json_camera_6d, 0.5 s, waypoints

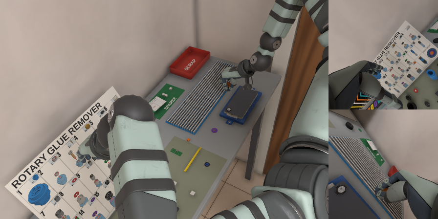R 251 -85 1174, 6 62 78, -84 -40 38, 0, tips 12 32 104, 19 39 104, 5 46 106, -8 36 47. L -134 121 683, 11 70 71, 83 32 -45, 81, tips 13 10 103, 18 -89 104, 3 -89 105, -11 -90 102. Base. Camera 879, -11 -69 -71
{"right": {"position": [0.251, -0.085, 1.174], "rotation": [-0.546, 0.677, -0.495, -0.836, -0.398, 0.378], "gripper": 0.000, "thumb": [0.012, 0.032, 0.104], "index": [0.019, 0.039, 0.104], "middle": [0.005, 0.046, 0.106], "ring": [-0.008, 0.036, 0.047]}, "left": {"position": [-0.134, 0.121, 0.683], "rotation": [0.541, -0.642, 0.543, 0.834, 0.323, -0.448], "gripper": 0.081, "thumb": [0.013, 0.010, 0.103], "index": [0.018, -0.089, 0.104], "middle": [0.003, -0.089, 0.105], "ring": [-0.011, -0.090, 0.102]}, "base": [0.000, 0.000, 0.000]}

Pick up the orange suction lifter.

{"right": {"position": [0.297, -0.064, 1.160], "rotation": [-0.548, 0.669, -0.503, -0.834, -0.393, 0.387], "gripper": 0.000, "thumb": [0.012, 0.043, 0.101], "index": [0.020, 0.040, 0.105], "middle": [0.005, 0.039, 0.102], "ring": [-0.008, 0.035, 0.047]}, "left": {"position": [-0.135, 0.120, 0.683], "rotation": [0.541, -0.642, 0.544, 0.834, 0.324, -0.447], "gripper": 0.081, "thumb": [0.013, 0.010, 0.103], "index": [0.018, -0.089, 0.104], "middle": [0.003, -0.089, 0.105], "ring": [-0.011, -0.090, 0.102]}, "base": [-0.001, 0.000, 0.001]}
